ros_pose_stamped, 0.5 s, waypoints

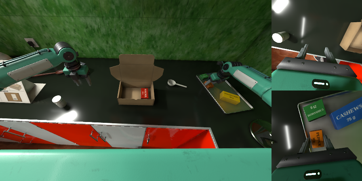R 682 -601 30, 21 3 -98, 14 -99 0, 48. L 546 307 189, 0 0 -100, 0 -100 0, 60. Base. Head 0 52. Camera 131 -1 652, 61 0 -79, -1 -100 0
right_pose: {position: {x: 0.6816, y: -0.6007, z: 0.0296}, orientation: {x: -0.992, y: -0.069, z: -0.107, w: 0.008}}
right_gripper: {position: 0.0482}
left_pose: {position: {x: 0.5462, y: 0.3074, z: 0.1892}, orientation: {x: -1.000, y: -0.002, z: 0.000, w: 0.002}}
left_gripper: {position: 0.0598}
base: {forward: 0.0000, left: 0.0000, turn_left: 0.000}
head: {pan: -0.005, tilt: 0.905}

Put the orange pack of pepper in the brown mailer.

right_pose: {position: {x: 0.6818, y: -0.6010, z: 0.0297}, orientation: {x: -0.992, y: -0.069, z: -0.109, w: 0.007}}
right_gripper: {position: 0.0406}
left_pose: {position: {x: 0.5462, y: 0.3075, z: 0.1891}, orientation: {x: -1.000, y: -0.002, z: 0.000, w: 0.002}}
base: {forward: 0.0001, left: -0.0003, turn_left: 0.000}
